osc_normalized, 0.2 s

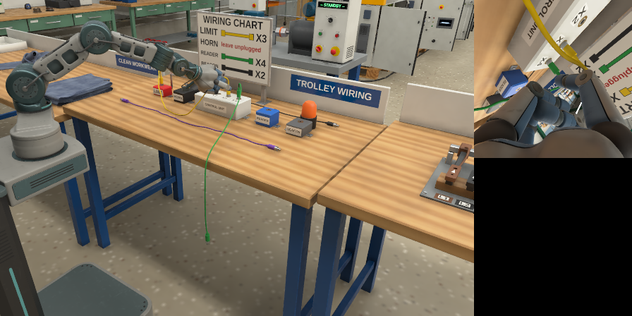R 769 -186 996, 85 -20 -50, 48 -12 87, 0, tips 0 22 128, 18 0 158, 0 -18 95, -18 0 158. Base. Camera -477 -1098 1468, 73 50 -46, 57 -82 0

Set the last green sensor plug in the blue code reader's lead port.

[-0.301, -0.128, 0.073, 0.005, 0.035, -0.034, 1.00, 0.000, 0.000, 0.000, 0.000, 0.000, 0.000, 0.000, 0.000, 0.000, 0.000, 0.000, 0.000, 0.000, 0.000, 0.000]
